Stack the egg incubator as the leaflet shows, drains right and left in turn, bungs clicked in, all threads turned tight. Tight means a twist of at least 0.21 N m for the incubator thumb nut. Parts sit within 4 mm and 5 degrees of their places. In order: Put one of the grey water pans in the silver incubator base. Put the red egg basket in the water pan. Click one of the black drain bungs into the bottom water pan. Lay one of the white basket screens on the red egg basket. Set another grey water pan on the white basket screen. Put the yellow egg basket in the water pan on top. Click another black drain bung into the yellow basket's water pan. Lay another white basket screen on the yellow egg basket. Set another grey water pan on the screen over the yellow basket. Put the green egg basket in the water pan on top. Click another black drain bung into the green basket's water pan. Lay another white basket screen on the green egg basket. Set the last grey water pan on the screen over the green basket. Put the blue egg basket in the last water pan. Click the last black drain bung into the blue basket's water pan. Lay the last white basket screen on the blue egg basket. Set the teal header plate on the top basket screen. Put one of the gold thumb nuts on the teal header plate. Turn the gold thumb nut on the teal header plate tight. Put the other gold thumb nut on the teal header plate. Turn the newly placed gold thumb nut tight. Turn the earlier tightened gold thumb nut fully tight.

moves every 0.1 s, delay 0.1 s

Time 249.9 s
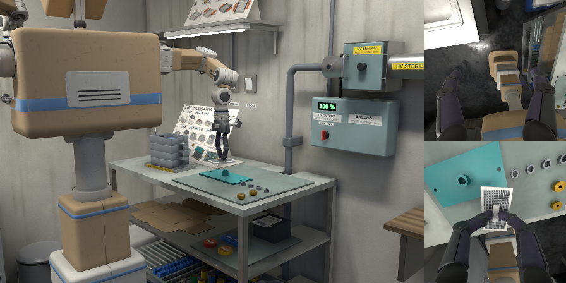C511 R507586641501600499532499405007t500489646i500512646e488492678 L314519636500600501581500558126t500575646i500426647e317442572

R483474544501516500500e426466520
R484473544501516500500e427463512
R485473544501517500500e430468505
R484473545500517500500
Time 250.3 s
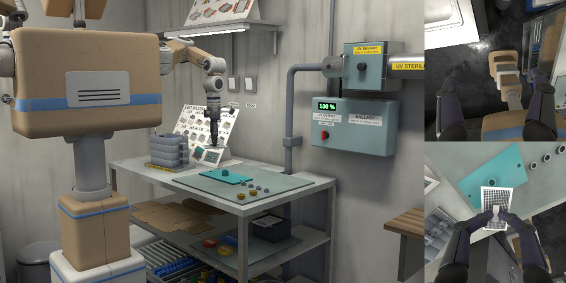C511 R500575660501600500509500400007t500489646i500512646e465479683 L314519636500600501581500558126t500575646i500426647e317442572

R482474545500517501500
R479476544500517500500
R474481543500518500500
R469487540501518500500
